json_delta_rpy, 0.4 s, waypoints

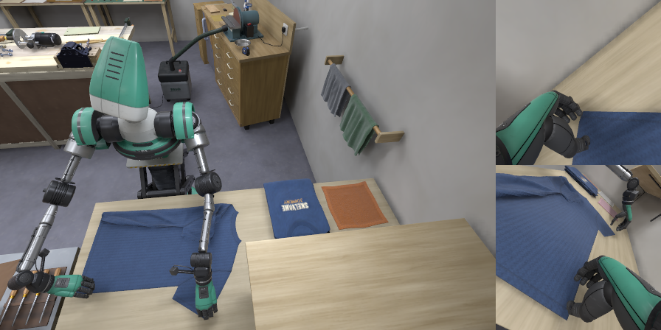R 598 -248 39, 0 0 -100, 1 100 0, 38, tips 15 20 125, 21 73 126, 4 74 125, -12 74 122, -28 76 109. L 722 235 42, 1 0 -100, -100 0 -1, 38, tips 15 -20 124, 21 -73 125, 4 -73 125, -13 -74 122, -28 -76 109. Base. Camera 929 358 1126, -63 10 -77, 13 99 2

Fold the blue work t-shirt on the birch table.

{"right": {"position": {"x": 0.8, "y": -2.8, "z": -25.9}, "rotation": {"roll": -0.4, "pitch": -0.4, "yaw": -0.1}, "thumb": {"thumb_x": -0.1, "thumb_y": 0.2, "thumb_z": 0.0}, "index": {"index_x": 0.0, "index_y": 0.2, "index_z": 0.0}, "middle": {"middle_x": 0.0, "middle_y": 0.2, "middle_z": 0.0}, "ring": {"ring_x": 0.0, "ring_y": 0.1, "ring_z": -0.1}, "little": {"little_x": 0.1, "little_y": 0.2, "little_z": 0.0}}, "left": {"position": {"x": 0.5, "y": -6.6, "z": -27.0}, "rotation": {"roll": -0.1, "pitch": 0.0, "yaw": -0.1}, "thumb": {"thumb_x": 0.1, "thumb_y": 0.3, "thumb_z": 0.0}, "index": {"index_x": -0.1, "index_y": 0.5, "index_z": 0.0}, "middle": {"middle_x": 0.0, "middle_y": -0.3, "middle_z": 0.0}, "ring": {"ring_x": 0.0, "ring_y": -0.1, "ring_z": 0.0}, "little": {"little_x": 0.0, "little_y": -0.4, "little_z": 0.0}}, "base": {"forward": 0.1, "left": 0.0, "turn_left": 0.0}}
